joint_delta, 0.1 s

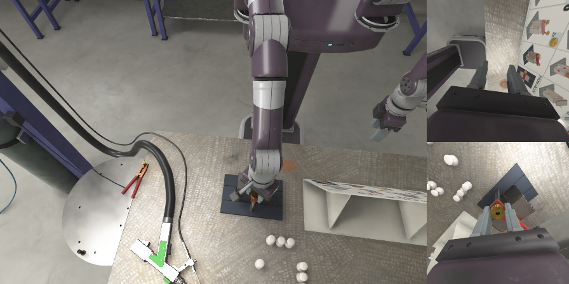R joints -7 70 17 49 0 45 -140, 583 -125 179, 0 0 -100, -55 -83 0, 31. L joints 11 26 43 108 2 3 -112, 334 244 215, -1 0 -100, 99 -14 -1, 43. Torso joints 817. Base. Camera 878 -188 953, -51 -10 -85, -14 99 -3

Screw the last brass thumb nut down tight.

R499501499499499501421469 B500500500
